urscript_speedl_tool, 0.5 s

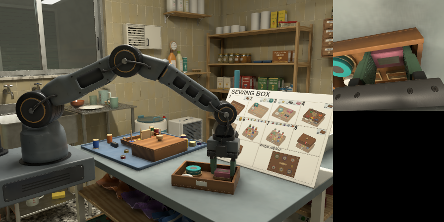R 176 350 889, 0 100 0, 93 0 -37, 49. Base. Camera 381, 0 17 99, 100 2 0

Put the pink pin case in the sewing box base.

speedl(in_tool([0.000, 0.000, 0.009, 0.00, 0.00, 0.00]), a=5)
rq_move(81)
set_base([0.000, 0.000, 0.000])
